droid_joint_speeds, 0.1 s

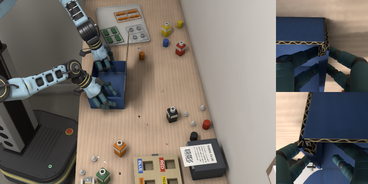R joints 41 22 -87 84 5 -53 -19, 504 -21 868, 62 16 -77, -29 96 -3, 39, tips 18 -28 131, 19 27 131, -19 27 131, -19 -28 131. L joints 8 28 -44 101 7 -77 -27, 424 167 856, 33 10 -94, -29 96 0, 3, tips 19 11 127, 19 -9 126, -19 -9 128, -19 10 128. Torso joints 864. Base. Camera 869 -771 1903, -20 61 -77, 95 31 0

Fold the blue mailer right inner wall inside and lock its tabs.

[-0.25, -0.08, 0.04, -0.22, -1.15, 0.19, 0.65, 0.64, 0.000, 0.000, 0.000, 0.000, 0.000, 0.000, 0.000, 0.000, 0.000, 0.000, 0.000, 0.000, 0.00, 0.00, 0.00, 0.00, 0.00, 0.00, 0.00, 1.00, 0.000, 0.000, 0.000, 0.000, 0.000, 0.000, 0.000, 0.000, 0.000, 0.000, 0.000, 0.000, 0.000, 0.000, 0.000, 0.00]
